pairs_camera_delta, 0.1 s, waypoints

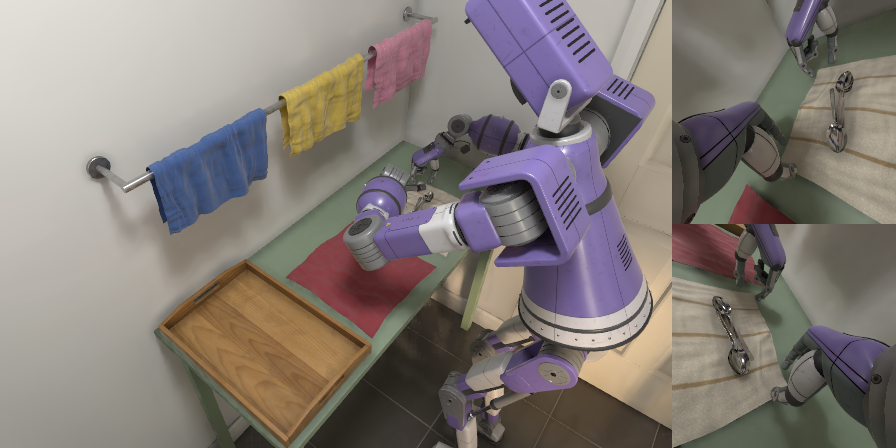R 290 -145 1543, 3 74 68, -100 8 -4, 19, tips 15 23 124, 15 71 126, 7 43 74, -10 40 66. L 159 -40 1429, 2 75 66, 12 65 -75, 19, tips 15 -23 125, 15 -70 126, 6 -44 74, -10 -41 67. Base. Camera 972, -2 -74 -68

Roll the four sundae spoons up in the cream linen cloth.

R: position x=+0 y=+3 z=+3 rotation rx=+0.0 ry=+0.1 rz=+0.1 grip=-1 thumb thumb_x=+0 thumb_y=+0 thumb_z=+0 index index_x=+0 index_y=+0 index_z=+0 middle middle_x=+0 middle_y=+1 middle_z=+1 ring ring_x=+0 ring_y=+0 ring_z=+0 | L: position x=-2 y=+6 z=+5 rotation rx=+0.3 ry=+1.6 rz=+1.5 grip=-1 thumb thumb_x=+0 thumb_y=+0 thumb_z=+0 index index_x=+0 index_y=+0 index_z=+0 middle middle_x=+0 middle_y=+0 middle_z=+0 ring ring_x=+0 ring_y=+0 ring_z=+0 | base forward=+0 left=+0 turn_left=+0.0
